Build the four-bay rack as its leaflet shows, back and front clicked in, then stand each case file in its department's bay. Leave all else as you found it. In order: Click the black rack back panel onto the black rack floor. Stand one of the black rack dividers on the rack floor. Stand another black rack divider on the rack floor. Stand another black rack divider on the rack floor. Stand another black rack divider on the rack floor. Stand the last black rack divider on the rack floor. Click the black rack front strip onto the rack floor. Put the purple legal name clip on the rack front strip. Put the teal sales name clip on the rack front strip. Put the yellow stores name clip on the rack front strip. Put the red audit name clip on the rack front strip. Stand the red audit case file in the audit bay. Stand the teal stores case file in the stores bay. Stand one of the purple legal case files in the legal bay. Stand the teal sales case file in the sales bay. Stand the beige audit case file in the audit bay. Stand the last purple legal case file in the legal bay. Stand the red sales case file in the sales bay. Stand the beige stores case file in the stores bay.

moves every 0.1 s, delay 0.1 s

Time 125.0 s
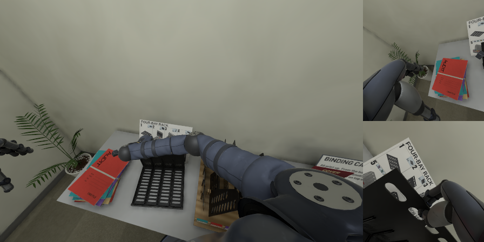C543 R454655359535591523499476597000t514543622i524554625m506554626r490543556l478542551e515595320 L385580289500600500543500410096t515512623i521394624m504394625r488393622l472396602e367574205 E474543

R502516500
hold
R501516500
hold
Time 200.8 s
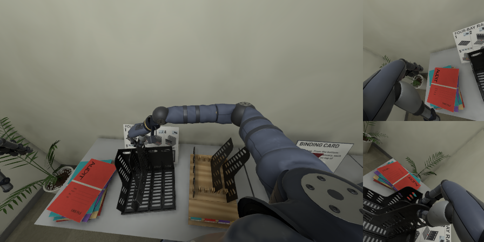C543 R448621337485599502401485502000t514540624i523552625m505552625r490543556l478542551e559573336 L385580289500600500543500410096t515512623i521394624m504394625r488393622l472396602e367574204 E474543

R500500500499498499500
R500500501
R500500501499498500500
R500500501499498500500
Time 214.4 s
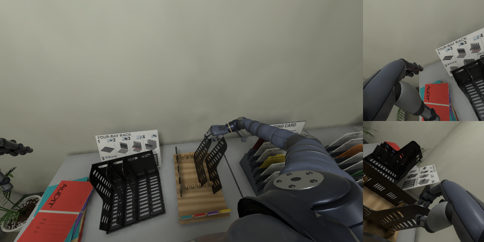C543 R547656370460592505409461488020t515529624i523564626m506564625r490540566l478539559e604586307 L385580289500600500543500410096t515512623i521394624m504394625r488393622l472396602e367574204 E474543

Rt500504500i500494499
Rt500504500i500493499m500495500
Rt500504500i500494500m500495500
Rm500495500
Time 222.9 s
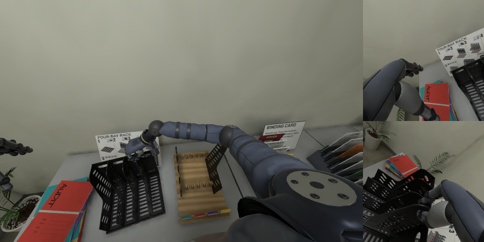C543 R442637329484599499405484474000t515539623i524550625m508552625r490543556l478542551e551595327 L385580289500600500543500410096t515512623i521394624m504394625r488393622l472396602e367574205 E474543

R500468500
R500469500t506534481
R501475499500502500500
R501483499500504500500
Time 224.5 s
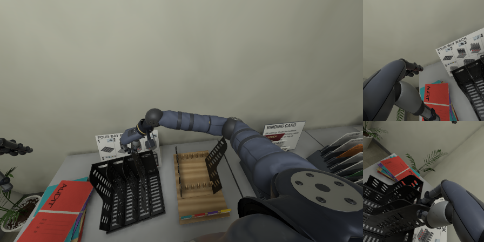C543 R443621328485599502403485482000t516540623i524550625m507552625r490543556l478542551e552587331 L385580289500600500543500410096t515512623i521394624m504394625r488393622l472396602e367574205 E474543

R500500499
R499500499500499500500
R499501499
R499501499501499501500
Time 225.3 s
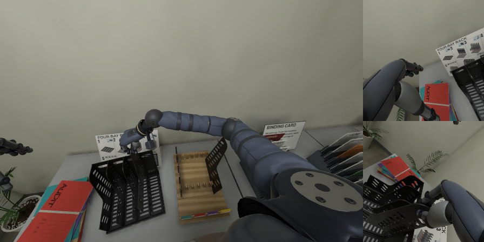C543 R442621328484599503403485481000t516540623i524551625m506552625r490543556l478542551e552588331 L385580289500600500543500410096t515512623i521394624m504394625r488393622l472396602e367574205 E474543

hold
hold
hold
hold
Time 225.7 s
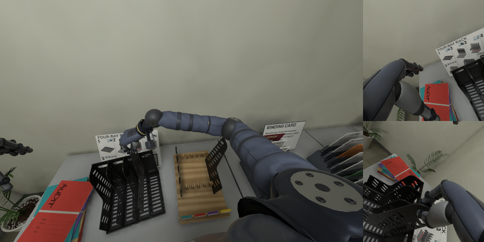C543 R442621328484599503403485481000t516540623i524551625m506552625r490543556l478542551e552588331 L385580289500600500543500410096t515512623i521394624m504394625r488393622l472396602e367574205 E474543

hold
R500499500500499500500
hold
R501499500500498500500
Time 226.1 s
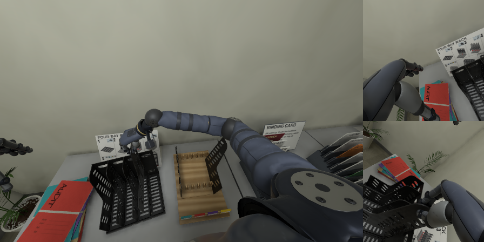C543 R442621328484599503403485480000t516540623i524551625m506552625r490543556l478542551e551588331 L385580289500600500543500410096t515512623i521394624m504394625r488393622l472396602e367574205 E474543

R501500500499498500500
R501500500499498500500
R501500499500498500500
R500500499500498500500
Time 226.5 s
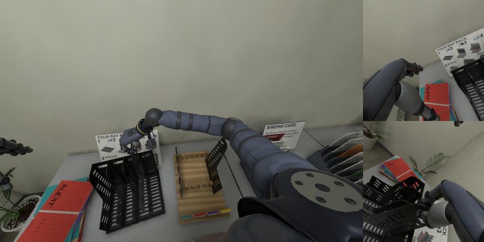C543 R443621328484599502404485477000t516540623i524551625m506552625r490543556l478542551e551587331 L385580289500600500543500410096t515512623i521394624m504394625r488393622l472396602e367574205 E474543

R500500500500498500500
R500499500500498500500
R501499500500498500500
hold
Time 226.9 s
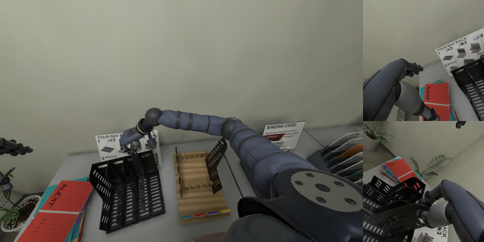C543 R442621328484599501405485474000t516540623i524551625m506552625r490543556l478542551e551587331 L385580289500600500543500410096t515512623i521394624m504394625r488393622l472396602e367574205 E474543

hold
hold
R500501499
R501503500t505533482i494480490m498485491
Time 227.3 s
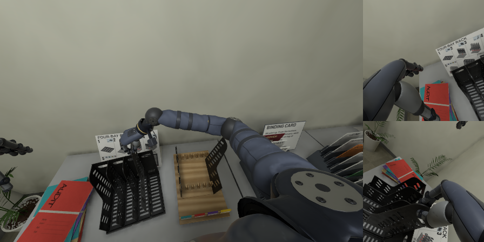C543 R443621328484599501405485474000t516540623i524551625m506552625r490543556l478542551e551587331 L385580289500600500543500410096t515512623i521394624m504394625r488393622l472396602e367574205 E474543

R501505500
R501505500
R501505500
R501506500
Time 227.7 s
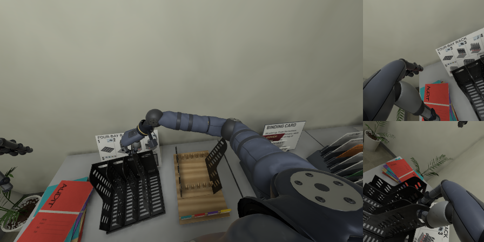C543 R443623328484599501405485474000t516540623i525551625m508552624r490543556l478542551e551588331 L385580289500600500543500410096t515512623i521394624m504394625r488393622l472396602e367574205 E474543

R500499500
R500499501
hold
R500500501
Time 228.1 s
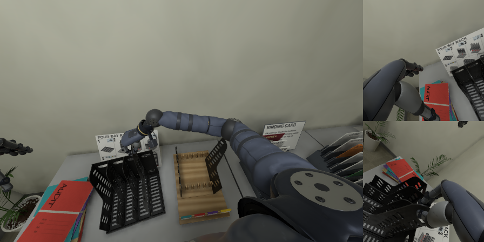C543 R443623328484599501405485474000t516540623i525551625m508552625r490543556l478542551e551588331 L385580289500600500543500410096t515512623i521394624m504394625r488393622l472396602e367574205 E474543

hold
hold
R500498500
R500496501
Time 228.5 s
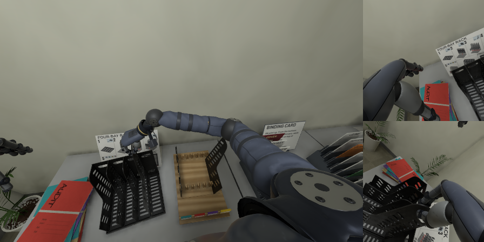C543 R443623328484599501405485474000t516540623i525551625m508552625r490543556l478542551e551588331 L385580289500600500543500410096t515512623i521394624m504394625r488393622l472396602e367574205 E474543

R500496501
Rt506534482m497484491
hold
hold
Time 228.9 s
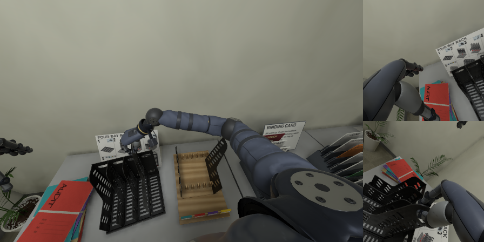C543 R443622328484599501405485474000t516540623i525551625m507552625r490543556l478542551e552588331 L385580289500600500543500410096t515512623i521394624m504394625r488393622l472396602e367574204 E474543

R500499499499500499500
R499499500499501499500
R499499500
R500498500500502500500
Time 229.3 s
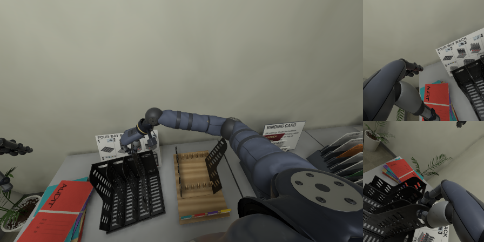C543 R443621328485599501404485474000t516539624i525551625m505552625r490543556l478542551e551588331 L385580289500600500543500410096t515512623i521394624m504394625r488393622l472396602e367574205 E474543

R500498499499502499500
hold
hold
hold
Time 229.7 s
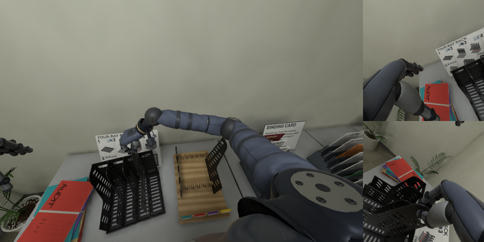C543 R443621328486599500404486476000t516539624i525551625m505552625r490543556l478542551e551587331 L385580289500600500543500410096t515512623i521394624m504394625r488393622l472396602e367574205 E474543

R499499501
R498499501
R498499501501499501500
R499500501
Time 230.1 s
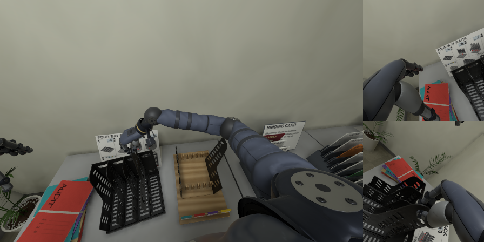C543 R442621328485599500404486476000t516539624i525551625m505552625r490543556l478542551e550587331 L385580289500600500543500410096t515512623i521394624m504394625r488393622l472396602e367574205 E474543

hold
hold
Rt506534481i493480489m500485491
hold
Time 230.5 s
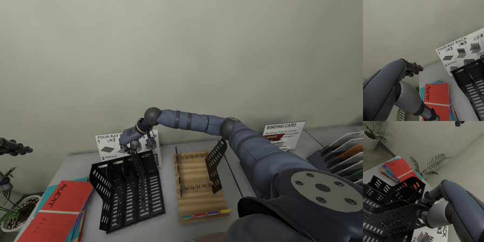C543 R442621329485599501404485475000t516539624i525551625m505552625r490543556l478542551e550587331 L385580289500600500543500410096t515512623i521394624m504394625r488393622l472396602e367574205 E474543

hold
R501502500
R501504500
R501505500
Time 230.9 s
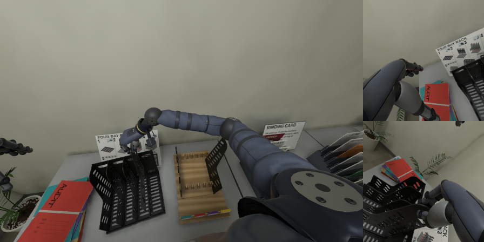C543 R442622329485599501404485475000t515539623i524551625m504551625r490543556l478542551e550588331 L385580289500600500543500410096t515512623i521394624m504394625r488393622l472396602e367574205 E474543

R501505500
R500505500
R500505500
R500505500
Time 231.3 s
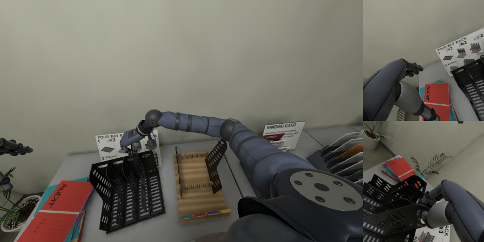C543 R442624329485599501404485475000t515539623i524551625m504551625r490543556l478542551e550589330 L385580289500600500543500410096t515512623i521394624m504394625r488393622l472396602e367574205 E474543

R500505500
R500504500
hold
hold
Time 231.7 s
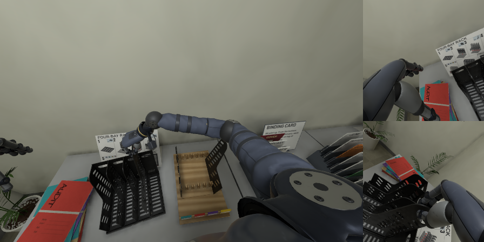C543 R442626329485599501404485475000t515539623i524551625m504551625r490543556l478542551e551590330 L385580289500600500543500410096t515512623i521394624m504394625r488393622l472396602e367574205 E474543

hold
R501505499
R501511498501499500500
R501515499
R501517500
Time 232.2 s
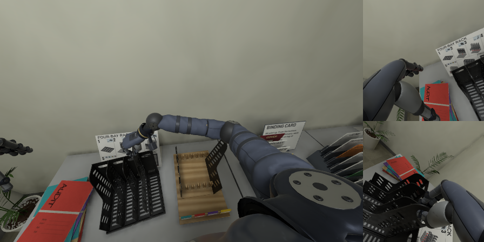C543 R442629328485599501404486475000t515539623i524551625m504551625r490543556l478542551e551591329 L385580289500600500543500410096t515512623i521394624m504394625r488393622l472396602e367574205 E474543

R501522500
R500526499t506534481i494479488
R500528499
R501528500
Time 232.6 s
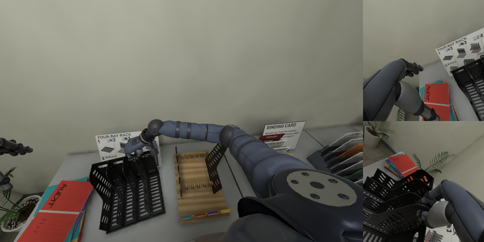C543 R442638328485599502404486474000t515539623i524551625m504551625r490543556l478542551e551595327 L385580289500600500543500410096t515512623i521394624m504394625r488393622l472396602e367574205 E474543

R500525500
R500521500
R500512500
hold
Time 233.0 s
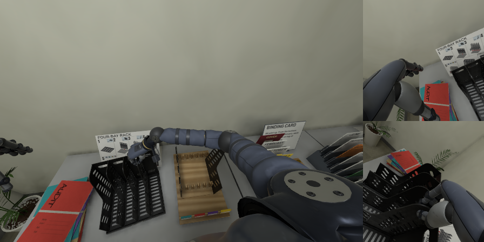C543 R442650328485599502404486474000t515540623i523551625m504551625r490543556l478542551e550600324 L385580289500600500543500410096t515512623i521394624m504394625r488393622l472396602e367574205 E474543

R500500500
R501500500t505533482
hold
hold
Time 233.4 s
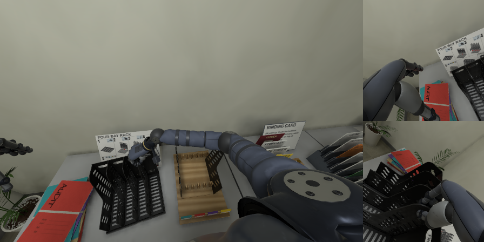C543 R442651328485599502404486474000t515540623i523551625m504551625r490543556l478542551e550600324 L385580289500600500543500410096t515512623i521394624m504394625r488393622l472396602e367574205 E474543

R500499500500499500500
R500499501
R500499501499499500500
hold
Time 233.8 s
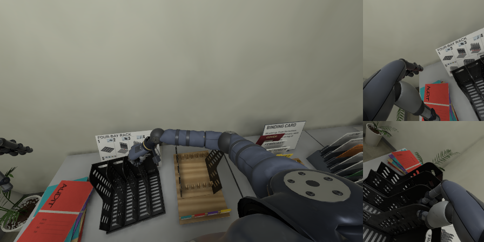C543 R443651328485599502405486474000t515539623i523551625m504551625r490543556l478542551e550600324 L385580289500600500543500410096t515512623i521394624m504394625r488393622l472396602e367574205 E474543

R500499501500499500500
hold
hold
hold
